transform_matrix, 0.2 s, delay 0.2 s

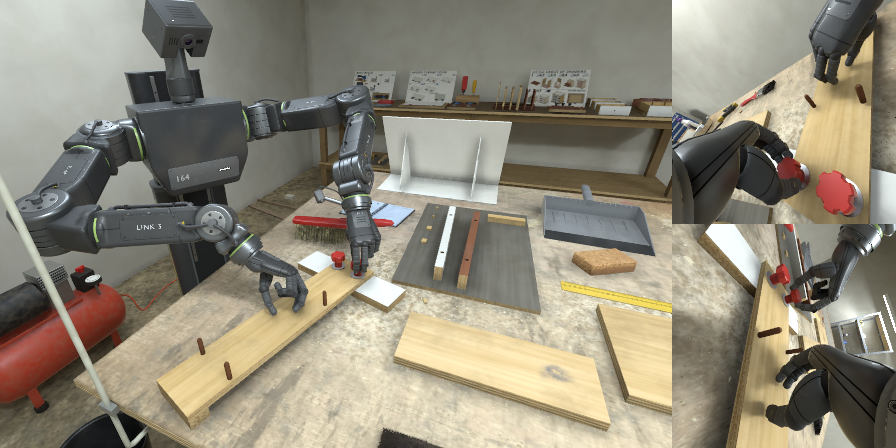R 614 -43 45, 42 -18 -89, 42 91 2, 28, tips 12 19 104, 20 60 106, 6 60 105, -8 34 56, -18 33 50. L 607 145 61, -1 1 -100, -89 45 2, 22, tips 13 -22 104, 20 -56 105, 6 -55 105, -9 -35 47, -18 -35 43. Base. Camera 1089 -268 476, -72 53 -45, 61 79 -3
right matrix: -0.804 0.421 0.421 0.614 0.381 0.907 -0.179 -0.043 -0.457 0.017 -0.889 0.045; gripper: 0.028; thumb: 0.012 0.019 0.104; index: 0.020 0.060 0.106; middle: 0.006 0.060 0.105; ring: -0.008 0.034 0.056; little: -0.018 0.033 0.050
left matrix: -0.447 -0.894 -0.012 0.607 -0.894 0.447 0.014 0.145 -0.007 0.017 -1.000 0.061; gripper: 0.022; thumb: 0.013 -0.022 0.104; index: 0.020 -0.056 0.105; middle: 0.006 -0.055 0.105; ring: -0.009 -0.035 0.047; little: -0.018 -0.035 0.043
base: 0.000 0.000 0.000

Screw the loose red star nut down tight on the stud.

right matrix: -0.807 0.422 0.413 0.615 0.377 0.907 -0.190 -0.044 -0.455 0.002 -0.891 0.038; gripper: 0.031; index: 0.022 0.064 0.106; ring: -0.008 0.034 0.055
left matrix: -0.858 -0.514 -0.004 0.608 -0.514 0.858 -0.001 0.145 0.004 0.002 -1.000 0.061; gripper: 0.007; thumb: 0.015 -0.049 0.093; index: 0.018 -0.042 0.100; middle: 0.005 -0.042 0.099; little: -0.018 -0.034 0.043
